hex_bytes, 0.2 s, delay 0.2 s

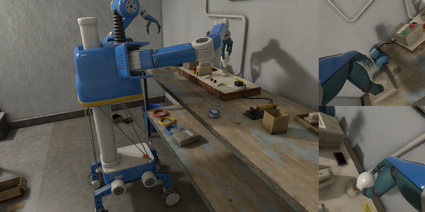R 410 321 1432, 0 100 0, 70 0 71, 33, tips 15 13 124, 15 77 125, 6 45 63. L -58 198 1877, -1 100 0, -94 -1 -33, 68, tips 15 -5 124, 21 -89 125, 4 -89 126. Base. Camera 1298, -2 41 91, 100 5 0

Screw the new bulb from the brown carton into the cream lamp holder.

7FB800839800800800D108008008008008008008008008008008008008008008004A0800800800800800800800800800800800800
